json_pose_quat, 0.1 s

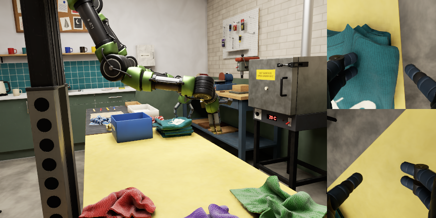R 640 -247 965, 31 25 -92, -40 -84 -36, 56, tips 0 -37 146, 12 36 147, -12 36 147. L 613 350 894, -14 1 -99, 99 -8 -14, 70, tips 0 44 146, 12 -43 147, -12 -43 147. Base. Camera 270 -1244 1227, 13 98 -17, 99 -14 -4
{"right": {"position": [0.640, -0.247, 0.965], "rotation": [0.161, -0.951, 0.231, -0.126], "gripper": 0.056, "thumb": [0.000, -0.037, 0.146], "index": [0.012, 0.036, 0.147], "middle": [-0.012, 0.036, 0.147]}, "left": {"position": [0.613, 0.350, 0.894], "rotation": [0.052, -0.734, -0.676, 0.046], "gripper": 0.070, "thumb": [0.000, 0.044, 0.146], "index": [0.012, -0.043, 0.147], "middle": [-0.012, -0.043, 0.147]}, "base": [0.000, 0.000, 0.000]}

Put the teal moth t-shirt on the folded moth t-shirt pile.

{"right": {"position": [0.640, -0.247, 0.964], "rotation": [0.161, -0.951, 0.231, -0.125], "index": [0.012, 0.037, 0.147], "middle": [-0.012, 0.037, 0.147]}, "left": {"position": [0.614, 0.350, 0.880], "rotation": [0.045, -0.734, -0.676, 0.041], "gripper": 0.072, "index": [0.012, -0.044, 0.147], "middle": [-0.012, -0.044, 0.147]}}
